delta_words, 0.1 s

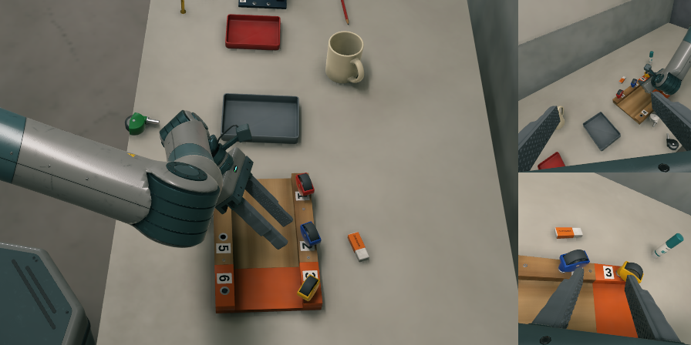R 82 1282 789, 69 63 -36, -18 -33 -93, 58. L -193 854 1223, 70 54 -46, -54 -1 -84, 128. Camera 1392, 3 81 58, 100 -3 0

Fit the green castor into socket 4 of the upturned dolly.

R left 52 down 8 away 76 tipnear 16 ccw 20 tipleft 12 L right 0 tipaway 0
